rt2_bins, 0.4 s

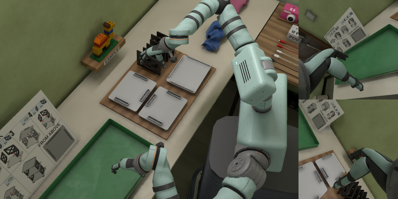R 499 -197 285, 0 0 -100, 100 -4 0, 81, tips 13 -8 104, 18 86 105, 3 88 105. L 483 284 245, 0 0 -100, -100 0 0, 81, tips 13 10 103, 18 -89 104, 3 -90 105. Base. Camera 308 810 1478, 11 -57 -82, -98 -21 1

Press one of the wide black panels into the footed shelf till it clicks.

0 137 101 110 127 124 56 112 128 140 128 128 115 128 128 115 128 128 128 128 128 128 128 0 128 128 128 128 128 128 128 128 128 128 128 128
